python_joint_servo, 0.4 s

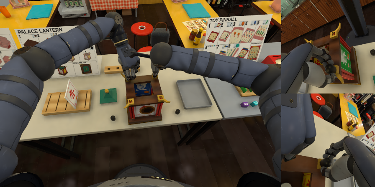R joints 72 28 -82 105 37 -90 86, 560 -70 217, 0 1 -100, 98 -21 0, 20, tips 15 29 124, 24 63 126, 7 64 126, -10 40 66, -21 40 59. L joints 79 14 -83 54 114 -98 -106, 543 59 218, -1 0 -100, 85 53 -1, 20, tips 15 -29 125, 24 -64 126, 6 -64 126, -10 -40 66, -21 -39 60. Torso joints 793. Base. Head 0 56. Camera 122 0 692, 56 0 -83, 0 -100 0
right.servo_j([1.251, 0.482, -1.437, 1.825, 0.647, -1.579, 1.509])
right.gripper.move(0.020)
right.move_thumb(0.015, 0.029, 0.124)
right.move_index(0.024, 0.063, 0.126)
right.move_middle(0.007, 0.064, 0.126)
right.move_ring(-0.010, 0.040, 0.066)
right.move_little(-0.021, 0.040, 0.059)
left.servo_j([1.374, 0.245, -1.446, 0.949, 1.995, -1.718, -1.854])
left.gripper.move(0.020)
left.move_thumb(0.015, -0.029, 0.125)
left.move_index(0.024, -0.064, 0.126)
left.move_middle(0.006, -0.064, 0.126)
left.move_ring(-0.010, -0.040, 0.066)
left.move_little(-0.021, -0.039, 0.060)
torso.move(0.793)
base.move(0.000, 0.000, 0.000)
head.move(-0.002, 0.978)

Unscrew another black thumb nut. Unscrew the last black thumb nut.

right.servo_j([1.254, 0.501, -1.441, 1.838, 0.653, -1.535, 1.449])
right.gripper.move(0.003)
right.move_thumb(0.016, 0.038, 0.122)
right.move_index(0.023, 0.059, 0.124)
right.move_middle(0.006, 0.062, 0.124)
right.move_ring(-0.010, 0.040, 0.062)
right.move_little(-0.020, 0.040, 0.056)
left.servo_j([1.368, 0.275, -1.436, 0.996, 1.993, -1.675, -1.782])
left.gripper.move(0.004)
left.move_thumb(0.016, -0.039, 0.121)
left.move_index(0.023, -0.061, 0.124)
left.move_middle(0.006, -0.061, 0.123)
left.move_ring(-0.010, -0.040, 0.062)
left.move_little(-0.020, -0.039, 0.056)
